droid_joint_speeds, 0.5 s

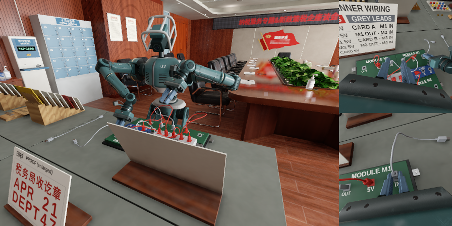R joints 103 7 -127 99 -133 62 114, 541 -12 64, 70 -1 -71, 0 -100 1, 15. L joints 69 76 -50 124 -101 67 25, 480 271 268, 66 -29 -70, -40 -92 0, 30. Torso joints 357. Base. Camera 1129 633 512, -82 -42 -38, -46 89 -1

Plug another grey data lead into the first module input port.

[-0.05, -0.01, -0.02, -0.03, -0.05, 0.00, 0.02, 1.00, 0.00, 0.00, 0.00, -0.01, 0.00, 0.00, 0.00, 0.73, 0.000, 0.000, 0.000, 0.000]
